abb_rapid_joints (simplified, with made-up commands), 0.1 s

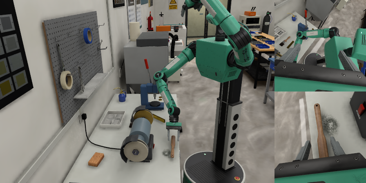R joints 58 10 -103 78 32 -34 -136, 579 129 69, 38 50 -77, 80 -60 1, 56. L joints 123 29 -60 83 -29 92 -9, 386 42 932, -31 -68 -66, -95 21 23, 110. Torso joints 861. Camera 1436 1291 1029, -42 -83 -37, -88 47 -5
T_ROB_R: MoveAbsJ [57.8,10.1,-103.1,77.6,31.8,-33.7,-136.4], v10, fine, tool0;
T_ROB_R: g_MoveTo 56.4;
T_ROB_L: MoveAbsJ [123.3,29.0,-60.5,82.8,-29.0,92.4,-8.8], v10, fine, tool0;
T_ROB_L: g_MoveTo 110.0;
Set_torso [860.6];

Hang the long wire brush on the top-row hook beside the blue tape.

T_ROB_R: MoveAbsJ [55.8,8.5,-103.5,73.0,30.7,-31.2,-136.4], v200, fine, tool0;
